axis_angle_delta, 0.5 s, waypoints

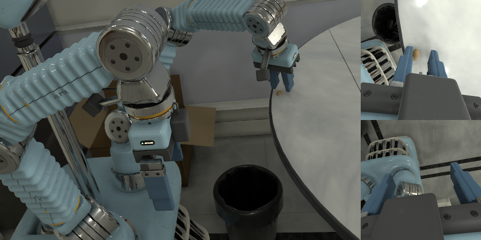R 323 -317 892, 0 0 -100, 0 -100 0, 94. L 533 113 781, 17 29 -94, 86 -51 0, 28. Camera 458 -717 1283, -20 80 -57, 98 12 -17

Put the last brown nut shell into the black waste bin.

right position: -0.1 0.1 0.0
left position: -0.2 1.1 -1.1; rotation: 0.61 -0.18 -0.77 0.8
